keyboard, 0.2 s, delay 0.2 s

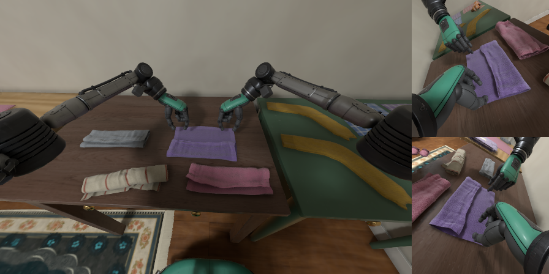R 85 369 403, -1 98 -21, -99 1 12, 18, tips 15 24 125, 15 70 125, 6 43 74, -10 40 66, -21 39 60. L -113 372 414, 0 98 -22, -100 -1 -2, 17, tips 15 -25 124, 15 -70 125, 7 -44 74, -10 -40 66, -21 -39 60. Base. Head 3 32. Camera 1192, -1 72 69, 100 1 0

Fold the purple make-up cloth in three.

R> x1 L> x1
